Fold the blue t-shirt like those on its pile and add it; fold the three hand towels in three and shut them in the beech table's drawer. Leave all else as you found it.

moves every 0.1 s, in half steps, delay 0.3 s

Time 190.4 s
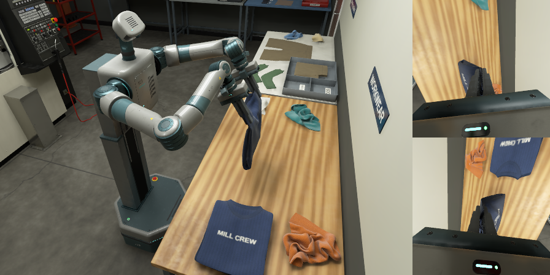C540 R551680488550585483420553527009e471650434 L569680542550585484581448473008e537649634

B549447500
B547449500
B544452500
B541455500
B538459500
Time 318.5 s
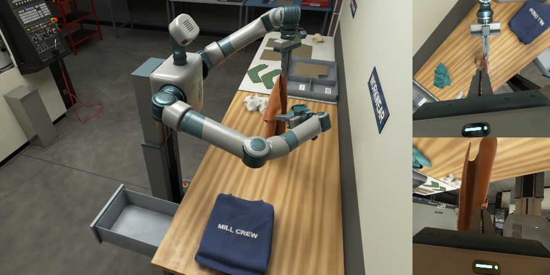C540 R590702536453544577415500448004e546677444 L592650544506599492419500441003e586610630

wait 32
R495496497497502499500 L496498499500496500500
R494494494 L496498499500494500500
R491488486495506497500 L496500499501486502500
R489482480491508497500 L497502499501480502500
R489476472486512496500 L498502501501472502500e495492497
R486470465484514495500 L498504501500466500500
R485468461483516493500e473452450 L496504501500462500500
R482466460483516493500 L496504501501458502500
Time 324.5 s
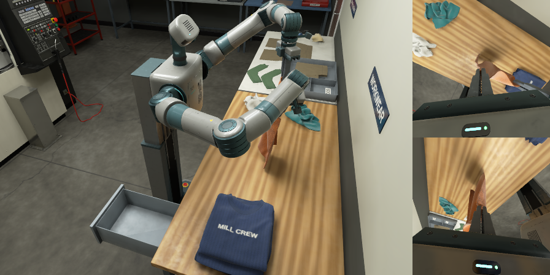C540 R580676504497587548400498498004e519634416 L593656544505600501533499406003e581601628

R487472473480516503500e489452512 L497506503498458501500
R487472473477516501500 L499506504498458501500
R487470473477516501500 L499504503499458503500e496490499
R487470475477516501500 L499504503499458503500
R487472475478516503500 L499504504499458503500
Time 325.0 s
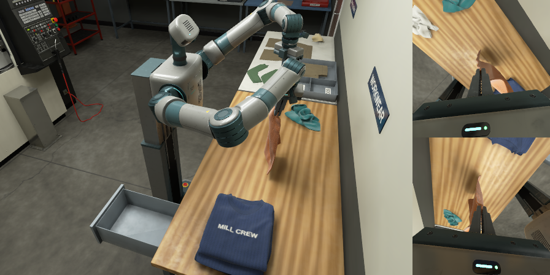C540 R577670498500594535401497510004e517625417 L593657545503600501561499421003e579599628

R487474475478516503500 L497504505498458501500
R488474477480516503500 L497504505498458501500
R489472479480514503500 L497504503498460501500
R490476482482514502500 L499504503498464501500e495494497
R490480484484512501500 L499504503498470501500
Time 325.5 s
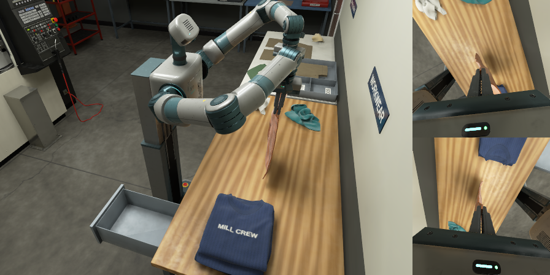C540 R575665492502598519402498522004e515615420 L593659545501600501582500443003e578597629

R492486490 L499502503498478501500
R494490494492504501500 L498500501500486500500
L498500501500492500500
hold
R498498501500502500500
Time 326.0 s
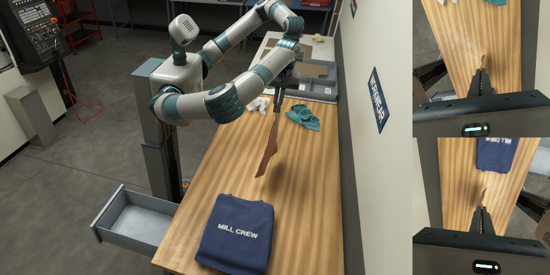C540 R573660488502600507405500531004e514608424 L593660546501600500594499465003e577596630

hold
hold
hold
hold
hold
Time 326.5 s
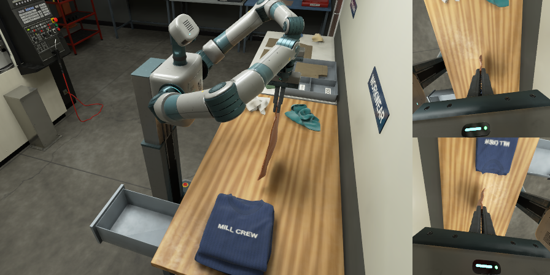C540 R573660488502600505405500532004e514608424 L593660546500600500595499468003e577596629

hold
hold
hold
hold
hold
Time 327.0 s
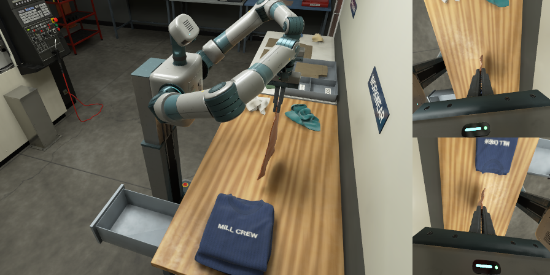C540 R573660488502600505405500532004e514608424 L593660546500600500595499468003e577596630

hold
hold
hold
hold
hold
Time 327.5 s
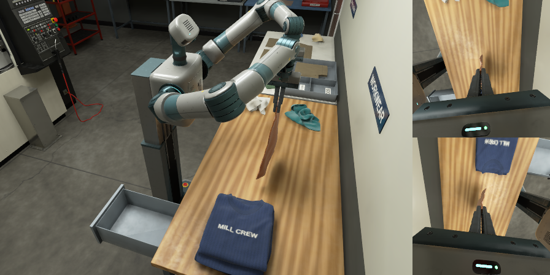C540 R573660488502600505405500532004e514608424 L593660546500600500595499468003e577596630

hold
hold
hold
hold
hold
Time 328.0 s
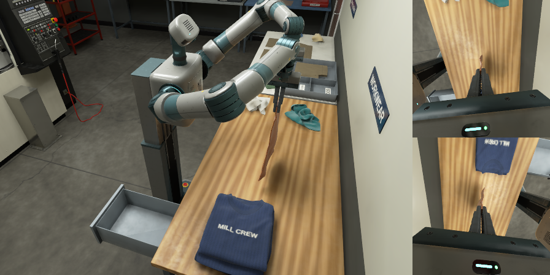C540 R573660488502600505405500532004e514608424 L593660546500600500595499468003e577596629

hold
hold
hold
hold
hold
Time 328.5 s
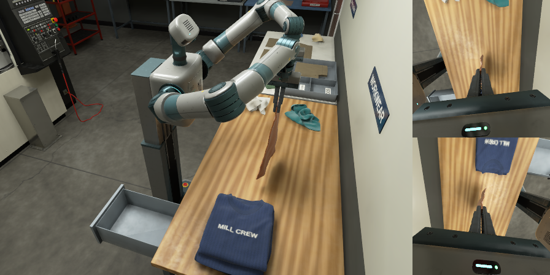C540 R573660488502600505405500532004e514608424 L593660546500600500595499468003e577596629

hold
hold
hold
hold
hold
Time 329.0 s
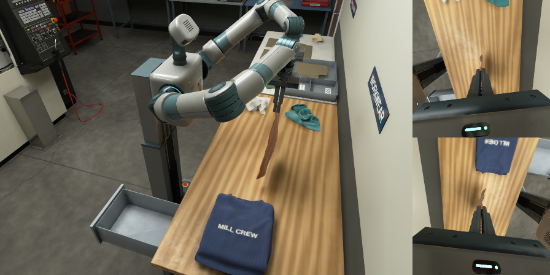C540 R573660488502600505405500532004e514608424 L593660546500600500595499468003e577596629

hold
hold
hold
hold
hold
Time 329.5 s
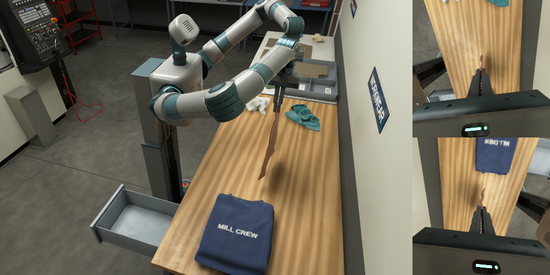C540 R573660488502600505405500532004e514608424 L593660546500600500595499468003e577596629

hold
hold
hold
hold
hold
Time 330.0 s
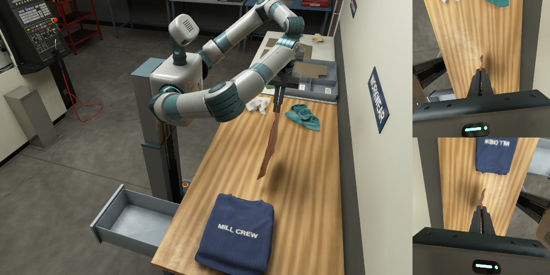C540 R573660488502600505405500532004e514608424 L593660546500600500595499468003e577596630

hold
B494500500
B483499500
B469498500
L484492503 B458497500
B448497500
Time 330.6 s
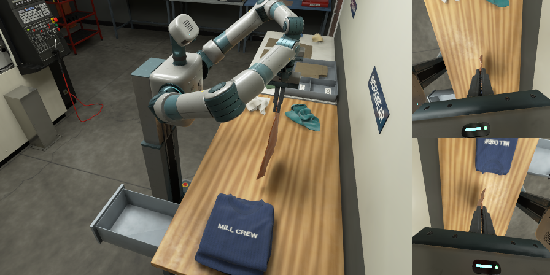C540 R573660488501600505405500532004e513608425 L593660546500600500595500468003e576596630

B440496500
B435496500
B433496500
B434496500
B436496500
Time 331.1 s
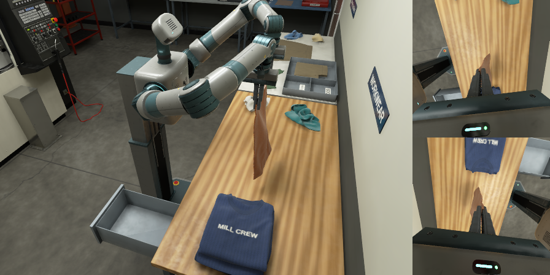C540 R550660494502600505405500532004e491607430 L570660552501600500595499468003e554595636

B441496500
B449497500
B459498500
B471498500
L506502500501500502500 B483499500
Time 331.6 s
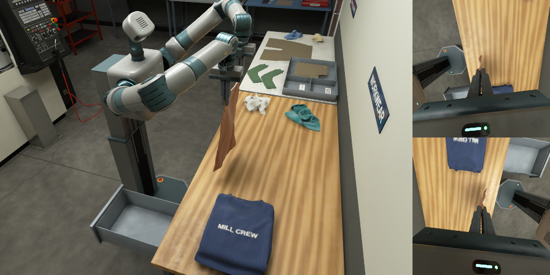C540 R518660503502600505405500532004e459608439 L538660560501600500595499468003e522596644

hold
hold
hold
hold
hold
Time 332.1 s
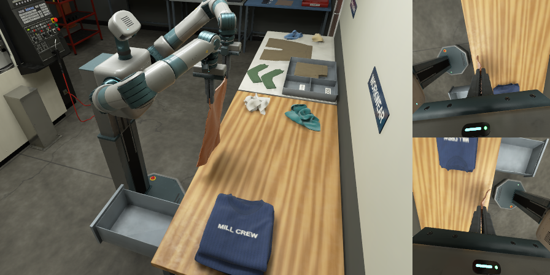C540 R505660506502600505405500532004e446608443 L525660564500600500595500468003e509596647

hold
hold
hold
hold
hold
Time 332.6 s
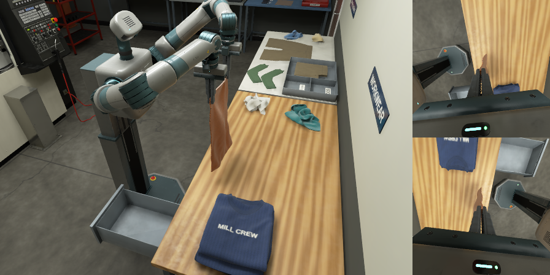C540 R505660506502600505405500532004e446608443 L525660564500600500595500468003e509596648

hold
hold
R496498501
hold
hold
